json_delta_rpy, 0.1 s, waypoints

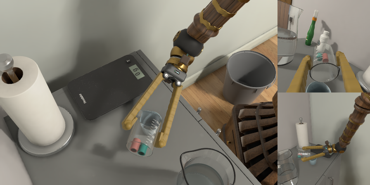R 786 269 111, 41 88 -22, 85 -28 44, 86. Camera 780 617 844, 3 -55 -83, -100 -4 -1

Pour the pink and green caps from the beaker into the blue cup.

{"arm": {"position": {"x": -1.4, "y": -6.8, "z": 3.9}, "rotation": {"roll": 7.2, "pitch": -1.8, "yaw": 0.3}, "grip": 0.55}}
